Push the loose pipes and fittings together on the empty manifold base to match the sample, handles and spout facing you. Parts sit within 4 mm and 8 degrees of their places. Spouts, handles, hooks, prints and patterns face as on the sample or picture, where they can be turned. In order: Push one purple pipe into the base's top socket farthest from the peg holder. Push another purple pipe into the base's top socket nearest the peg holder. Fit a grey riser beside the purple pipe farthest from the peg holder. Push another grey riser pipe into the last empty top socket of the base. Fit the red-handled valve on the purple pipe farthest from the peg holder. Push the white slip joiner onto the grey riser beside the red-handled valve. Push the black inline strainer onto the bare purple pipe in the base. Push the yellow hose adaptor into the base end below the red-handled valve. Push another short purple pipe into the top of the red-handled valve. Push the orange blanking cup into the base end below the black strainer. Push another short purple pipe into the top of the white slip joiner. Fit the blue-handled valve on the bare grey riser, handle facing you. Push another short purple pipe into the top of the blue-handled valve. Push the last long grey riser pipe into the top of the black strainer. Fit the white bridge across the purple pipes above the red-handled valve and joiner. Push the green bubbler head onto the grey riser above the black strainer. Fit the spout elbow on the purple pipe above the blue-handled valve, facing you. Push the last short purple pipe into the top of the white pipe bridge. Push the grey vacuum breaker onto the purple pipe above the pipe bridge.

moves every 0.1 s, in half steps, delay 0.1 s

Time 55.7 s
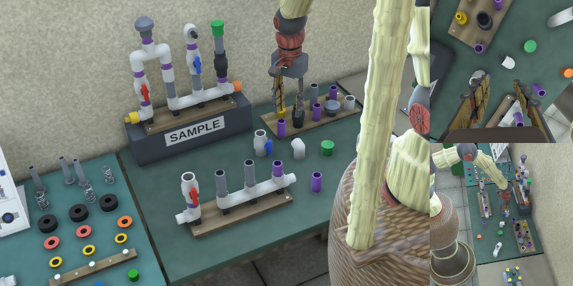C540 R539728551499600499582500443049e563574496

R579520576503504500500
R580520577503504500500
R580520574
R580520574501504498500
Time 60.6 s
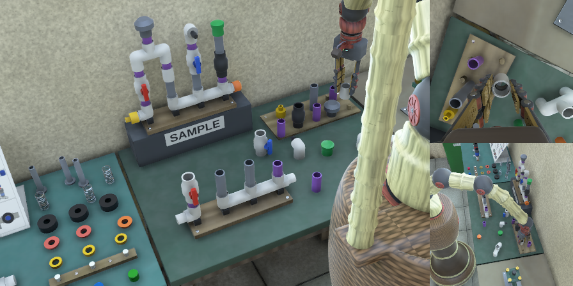C540 R583742591500600501577501436032e586597518

R425464420
R425470420
R425472420
R425474420497498500500
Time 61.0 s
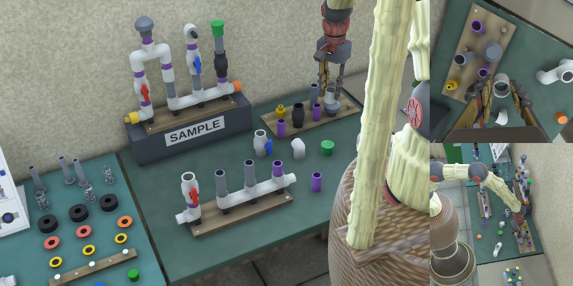C540 R567736575500600500577500436032e577585509

R425474420
R423476418
R425476420
R425476420
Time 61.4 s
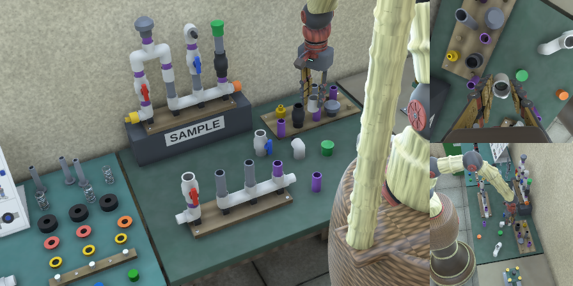C540 R553731561500600500578500437032e570579502

R425476420499498502500
R425474420
R425474420
R425476420
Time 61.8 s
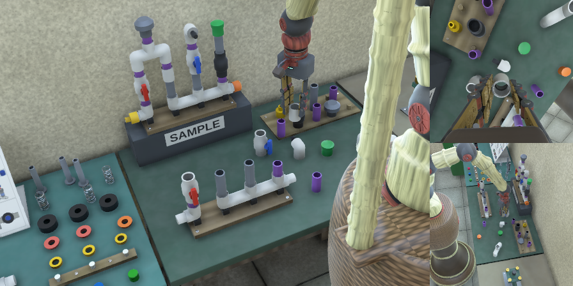C540 R538727545500600500578500438032e562572492

R426476421
R426476421
R425474422
R425474420499498502500
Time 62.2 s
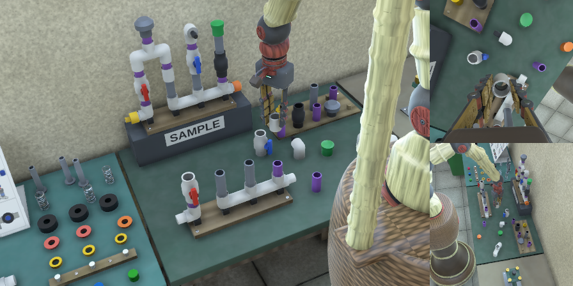C540 R520721527500600500578500438032e552565479

R425474420
R425474422
R425476422
R427480424
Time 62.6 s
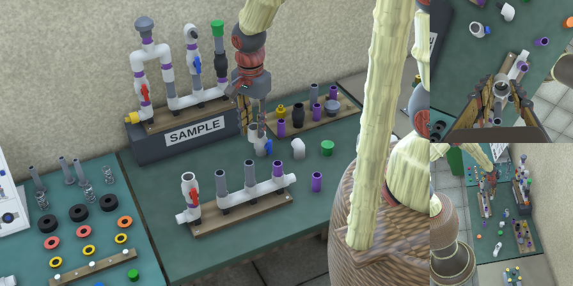C540 R506717513500600500579500438032e547562471

R430484426
R433490428499498502500
R435502432
R442516439
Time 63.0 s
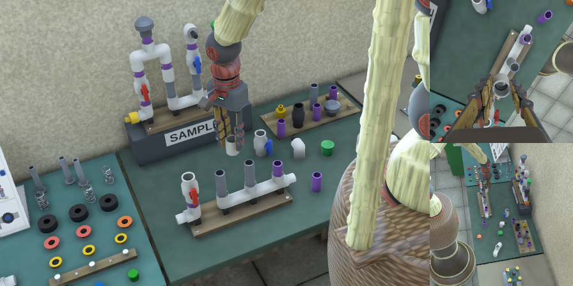C540 R491714498500600500579500439032e540560462

R458530458
R477538477
R493528490
hold
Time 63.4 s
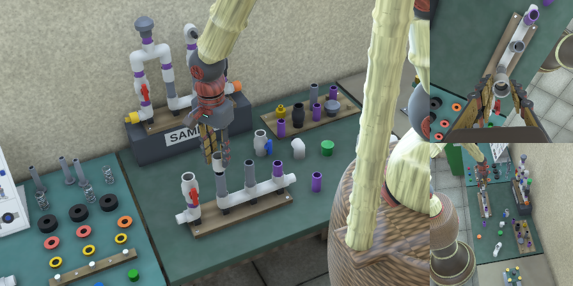C540 R483721491500600499579500439032e532565459

hold
hold
hold
hold
hold
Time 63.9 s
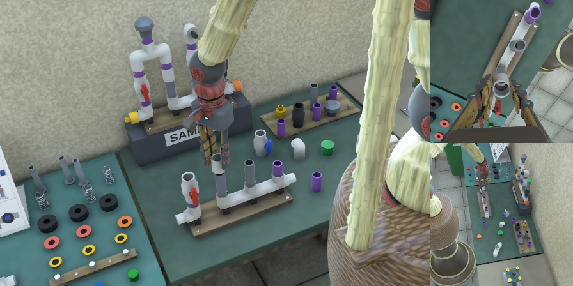C540 R483721491499600499579500439032e532565459

R504498501
hold
hold
hold
R504508498
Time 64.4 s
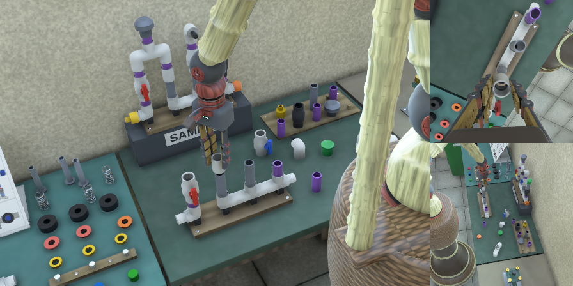C540 R483721491499600499579500439032e532565460

R504516498
R505520496
R504520498
R504524498
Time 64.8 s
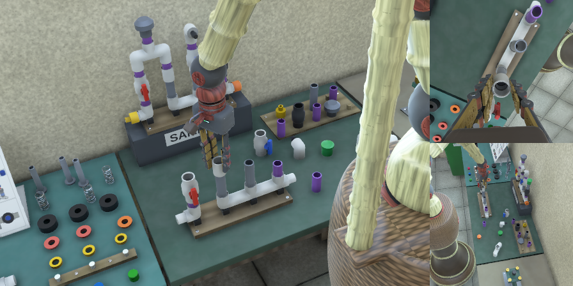C540 R484725491499600499579500439032e531567461

R504530498
R505538496
R507540497
R507532497
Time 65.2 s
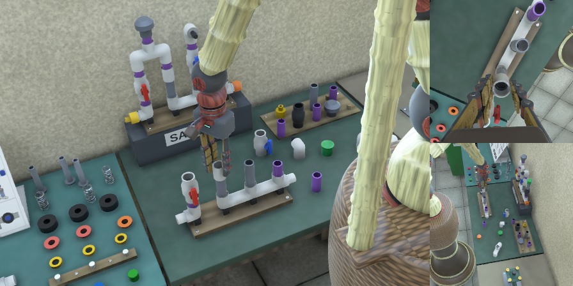C540 R484729491499600499579500439032e529570462

hold
hold
R506510499
R504500498500500500517
R504498498
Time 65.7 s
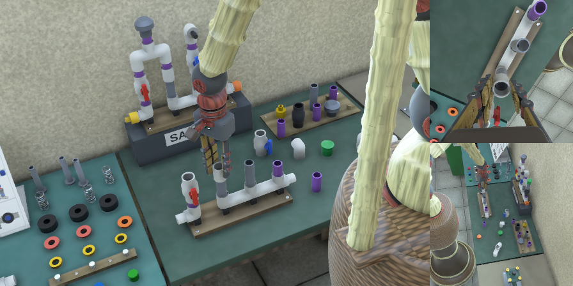C540 R484729491499600499579500439032e529570462

hold
hold
hold
hold
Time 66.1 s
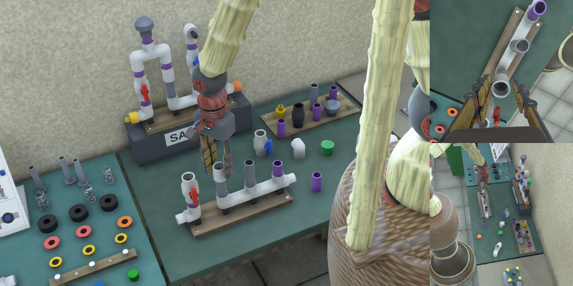C540 R484729491499600499579500439049e529570462

R503494500
R503480500
R502462501500500500505
R505442503
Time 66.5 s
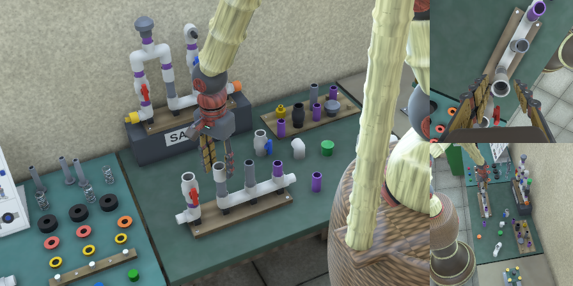C540 R484726491499600499579500439049e531567461

R512434511
R530440541
R548456571
R562480588
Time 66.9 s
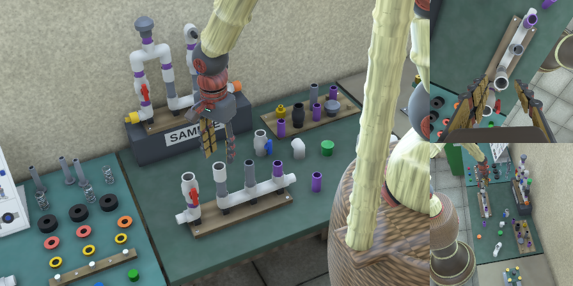C540 R487714496499600499579500439054e539560461

R564498592
R566512593
R566520593
R566522593503502500500
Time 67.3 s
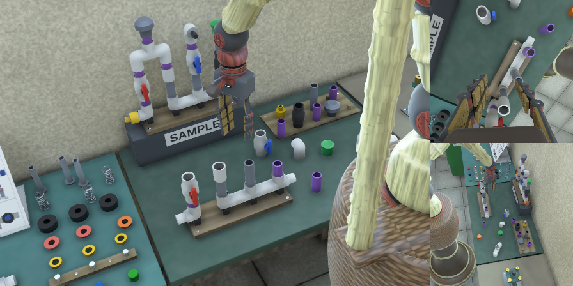C540 R501714515499600498579500439054e545562472

R564524592
R563524594
R565524595
R565524595
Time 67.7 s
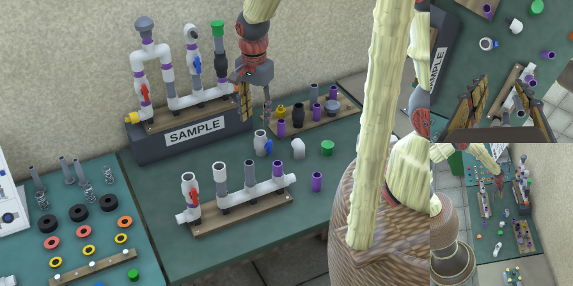C540 R514719534499600499579500438054e550568484

R566524593
R564524592
R563524594
R562526593503502500500
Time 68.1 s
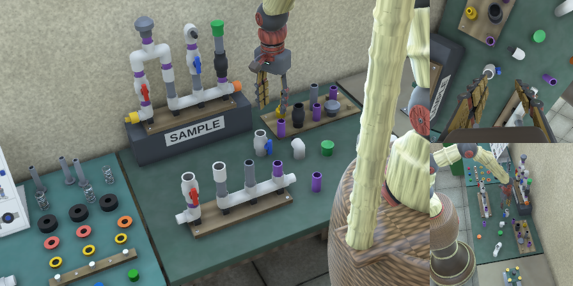C540 R527724553499600499579500438054e557575495

R562528588
R559532583
R553536577
R547544568
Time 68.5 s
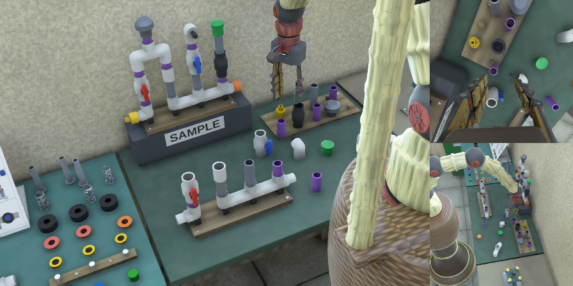C540 R539730571499600499578500438054e563584506

R540550561
R528552540
R517550522
R507530507
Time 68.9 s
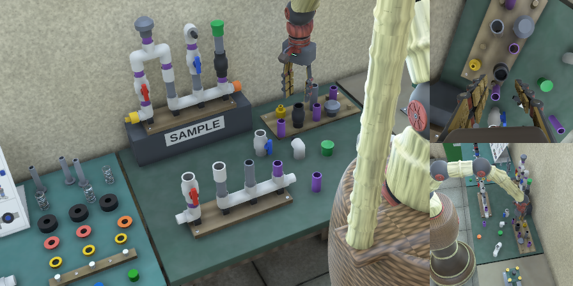C540 R547740582499600499578500438054e566595514

hold
R498498499
hold
hold
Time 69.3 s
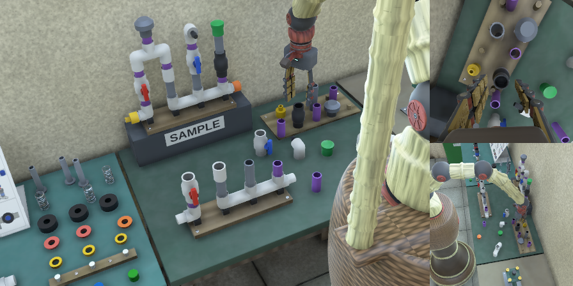C540 R547743582499600500578500438054e565596514

hold
hold
R500498497
hold
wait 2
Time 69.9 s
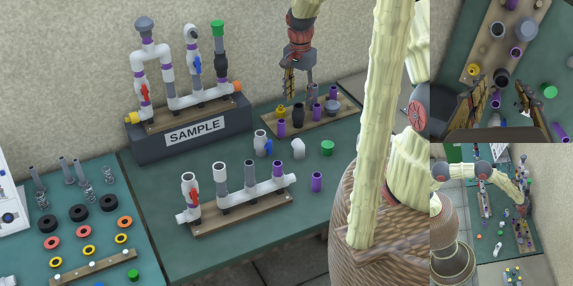C540 R547743582499600500578500438054e565596514

R501514498
R501530498500500500487
R501540496
R501534498
R502520497
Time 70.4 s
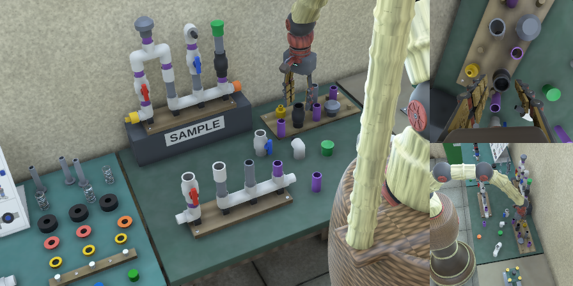C540 R547749582500600500578500438054e565601516

hold
hold
R501498498500500500460
R500500497500500500460
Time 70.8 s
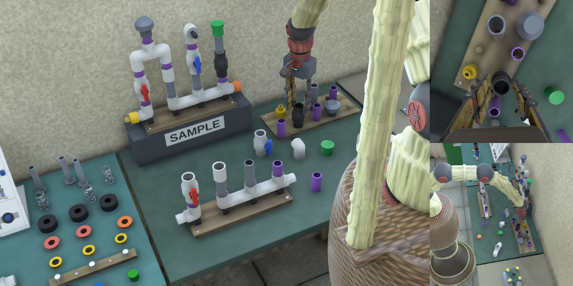C540 R547751582499600500578500438040e565602516

hold
hold
hold
hold
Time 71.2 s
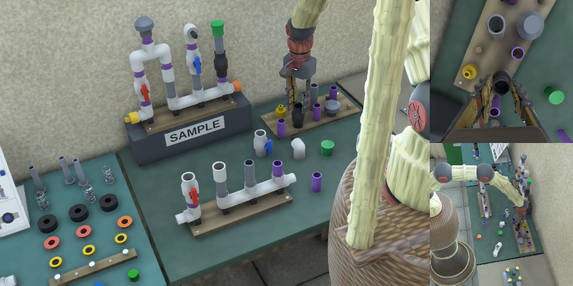C540 R547751582500600500578500438033e565602516

R501496498
R501480498
R500460497
R497438490
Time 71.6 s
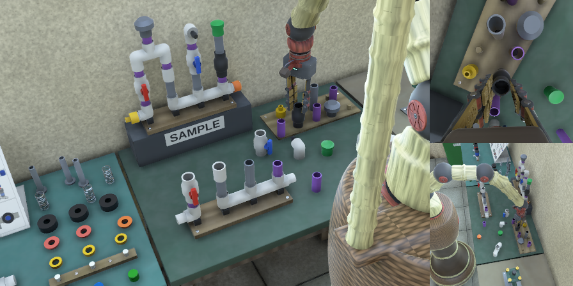C540 R547750582500600500578500438032e565601516

R495424477
R488420452
R479424426
R474436405
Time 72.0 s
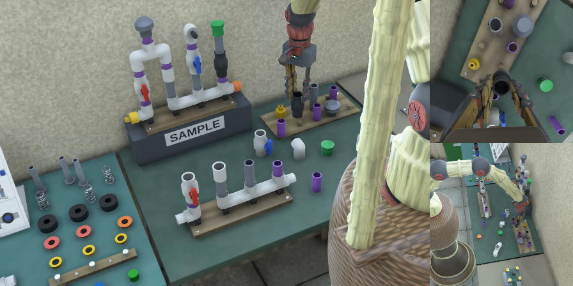C540 R545734575499600501578501438032e564584506

R470444400
R472456394
R469460395497498500500
R470464390
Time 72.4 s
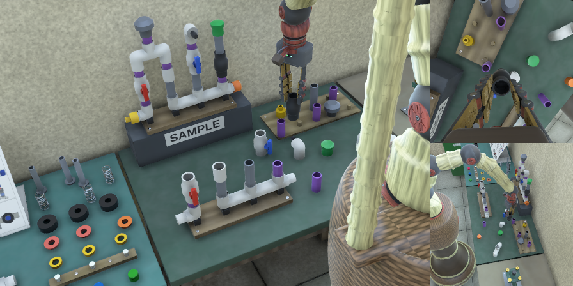C540 R538724555500600501578501438032e562571493

R469464392
R470468393
R469468395
R471474396
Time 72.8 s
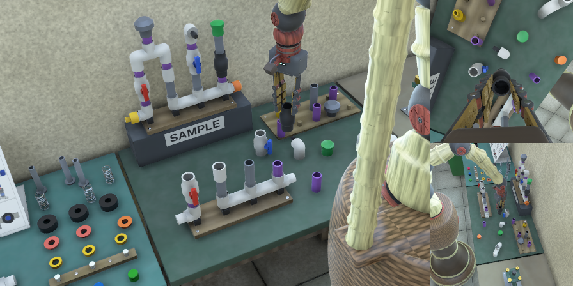C540 R531717534500600501579501439032e559561478

R471480399
R474492405
R477506415497498500500
R484526437
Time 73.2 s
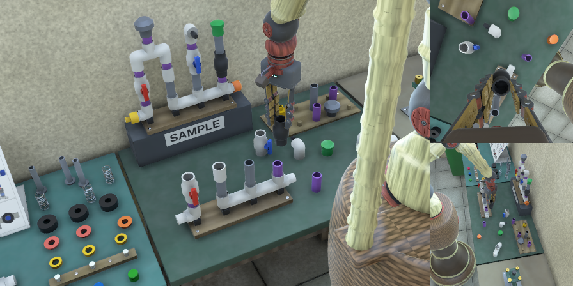C540 R525714514500600500579500439032e557556468

R491536461
R497528483
hold
hold
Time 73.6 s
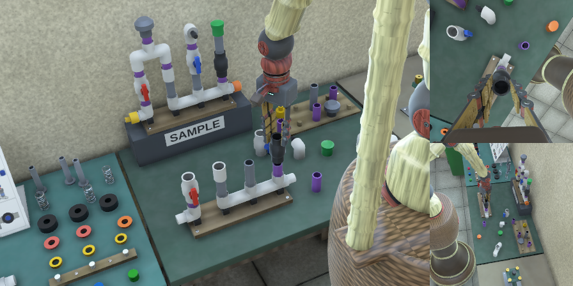C540 R523720507500600499579500439032e554559468

hold
hold
hold
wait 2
R502506497
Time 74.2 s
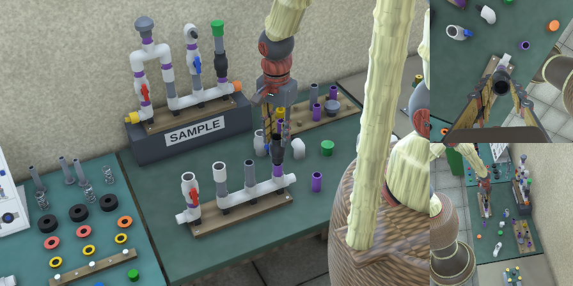C540 R523719507499600499579500439032e554558468

R502516494
R502522494
R502522497
R502524497
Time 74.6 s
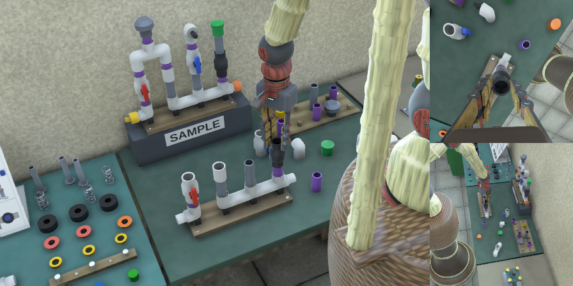C540 R523723507500600499579500439032e552561470

R503532495500500500500
R505538496
R505540496500500500500
R505530496
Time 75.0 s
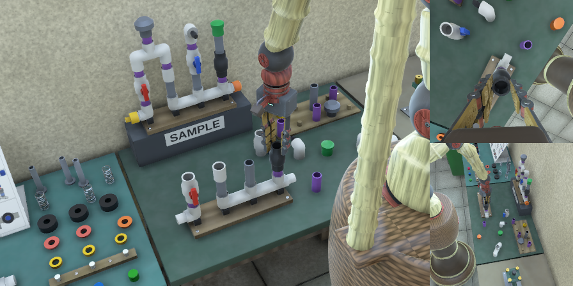C540 R523727507500600500579500439033e551563472

hold
hold
R503508495
R502500497500500500516
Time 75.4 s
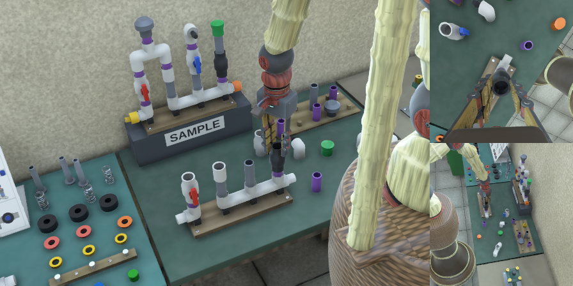C540 R523728507500600500579500439032e550564473

R502498497
hold
hold
hold
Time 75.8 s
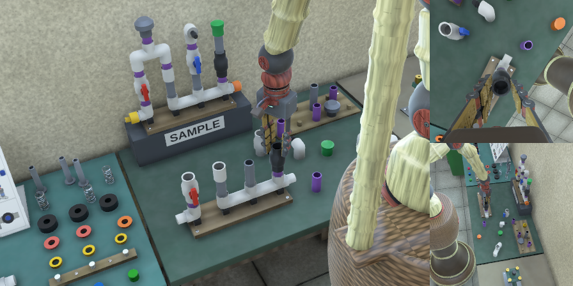C540 R523728507500600500579500439042e550564472

hold
R501496498
R501482498
R503464500500500500505
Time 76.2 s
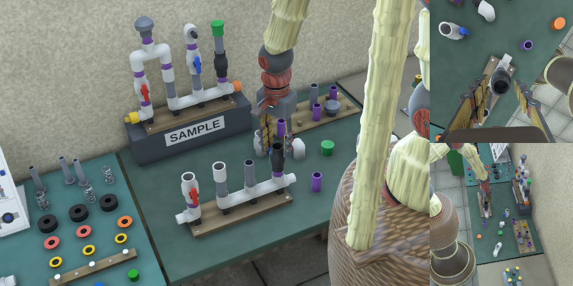C540 R523727507500600500579500439049e550564472

R503444507503498500500
R504440518508494499500
R506458553516488499500
R512488587520486497500
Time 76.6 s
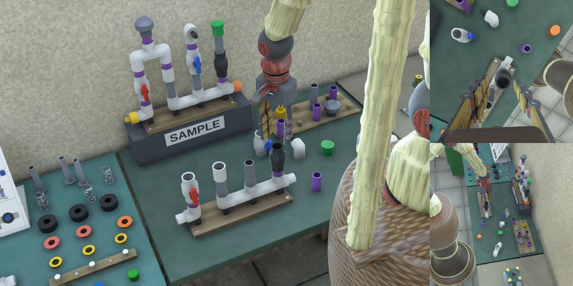C540 R523716511500600506582503443051e555557466

R514516605522484493500
R512534607523484492500
R513544602525482493500
R514548601526484494500
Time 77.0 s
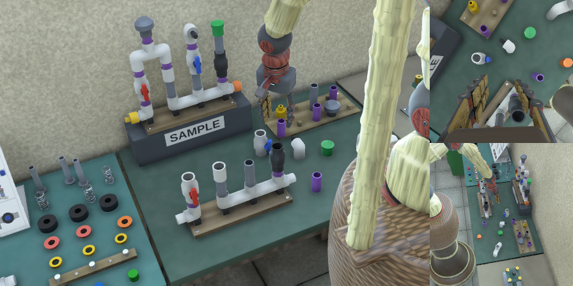C540 R526722533504598520588507453054e554565474

R513550600526484494500
R511550599525484493500
R511550599524484490500
R511550599524484490500
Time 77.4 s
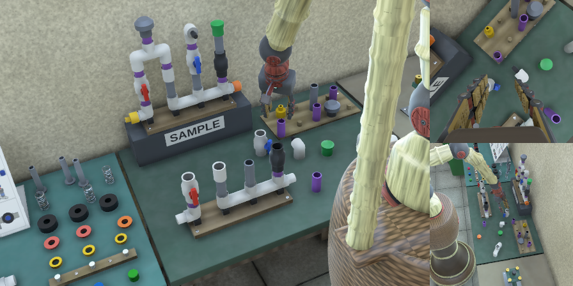C540 R528732553506593536593508464054e554580480

R512550594526484491500
R512550590524486490500
R511548584523486492500
R509548580521488491500
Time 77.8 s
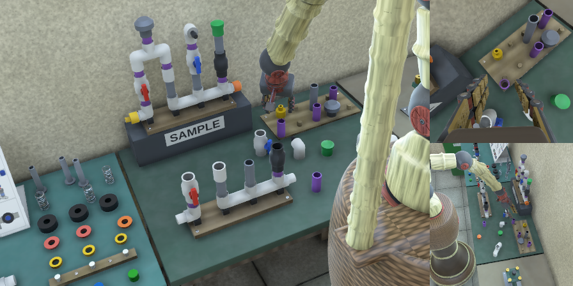C540 R530743572508586550597505475054e555599483

R511550571521488491500
R510548566519488491500
R509544553517490493500
R507536542513492495500e498560516
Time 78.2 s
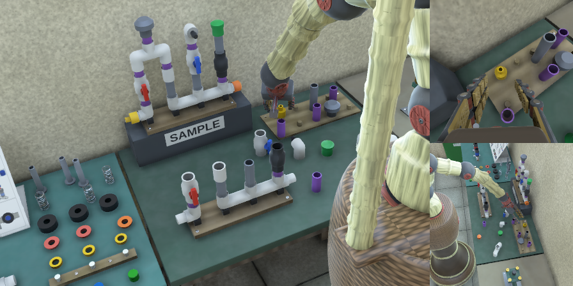C540 R532752586509579560598501483054e556616486

R506522519508496496500
R503506507
hold
hold
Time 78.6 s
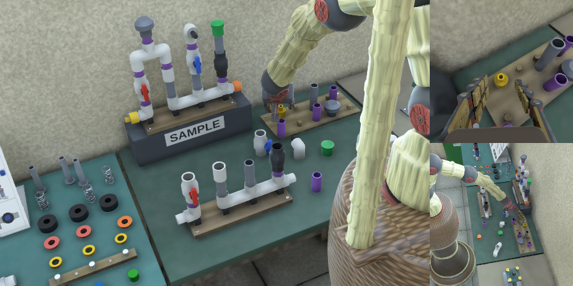C540 R533755588510577563599500484054e556620487

R501508508
R503520517
R505532523
R504534525502498501487
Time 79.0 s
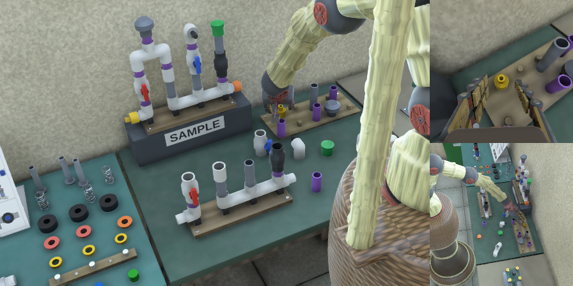C540 R533759591510577563599500484054e555624490

R505530523
R506524519500500500500
R504512512
hold
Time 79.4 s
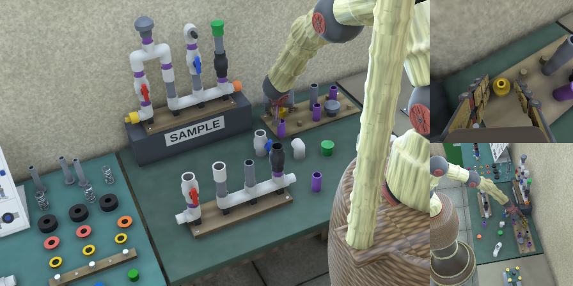C540 R534764596510577563599500485043e555630493

hold
R502496497502500501460
hold
hold
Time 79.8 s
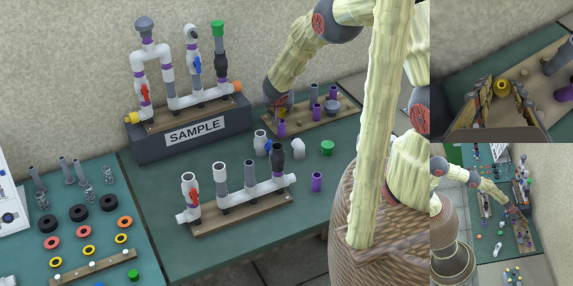C540 R534764596510577563599500485033e556630492

hold
R501500498
hold
R501496498
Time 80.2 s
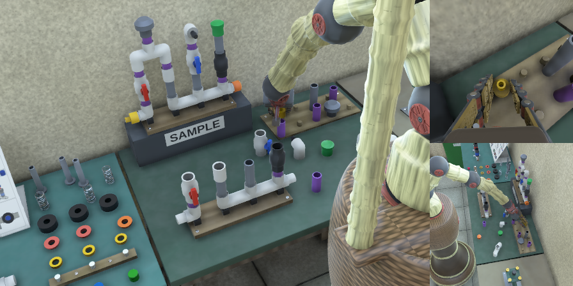C540 R534764596510577563599500485033e556630493

R501482498
R501464498498498499500
R503440500497494493500
R503420500498490486500
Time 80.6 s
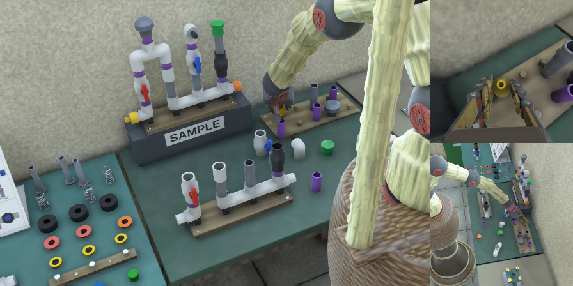C540 R534760596509577563599500486032e556627492

R500402497496486478500
R493392493494482471500
R483390483492480470500
R470398469490478469500
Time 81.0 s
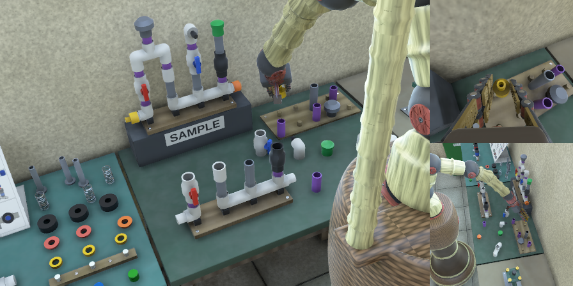C540 R532738594515577562598481500032e553605491

R452416454492478467500
R437438440492478467500
R425466430490478469500
R421488424488478469500
